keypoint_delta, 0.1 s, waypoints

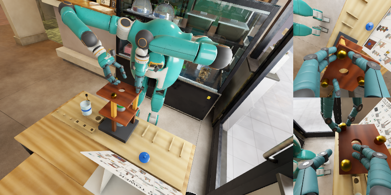R -72 418 587, 69 64 -34, -43 -1 -90, 51, tips 0 -34 146, 12 34 146, -12 33 146. L 21 420 535, 0 100 0, -2 0 -100, 28, tips 0 23 146, 12 -22 147, -12 -22 147. Base. Camera 751, 10 67 74, 99 -15 0

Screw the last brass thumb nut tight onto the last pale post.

R500501499498502498502503506t500500500i500500500m500499501 L500500500500500510500500490t500494499i500505500m500505500 B501501500
